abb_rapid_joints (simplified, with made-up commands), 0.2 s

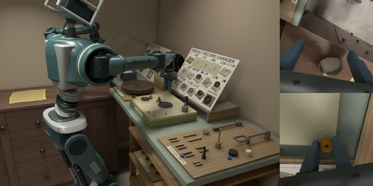R joints 87 6 -97 44 -86 83 -142, 608 -73 88, 0 0 -100, 0 100 0, 24. L joints 146 81 -125 129 -71 101 -43, 308 329 252, 0 0 -100, -100 1 0, 80. Torso joints 443. Base. Camera -397 -1093 583, 57 75 -35, 80 -60 1
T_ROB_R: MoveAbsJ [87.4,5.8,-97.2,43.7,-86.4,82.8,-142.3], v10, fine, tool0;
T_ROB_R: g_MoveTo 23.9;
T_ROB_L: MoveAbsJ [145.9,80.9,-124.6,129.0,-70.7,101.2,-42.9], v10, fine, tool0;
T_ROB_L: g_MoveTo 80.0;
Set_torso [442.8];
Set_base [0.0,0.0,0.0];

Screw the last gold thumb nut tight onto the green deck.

T_ROB_R: MoveAbsJ [86.5,5.6,-97.4,43.2,-86.8,81.9,-142.5], v50, fine, tool0;
T_ROB_R: g_MoveTo 0.0;
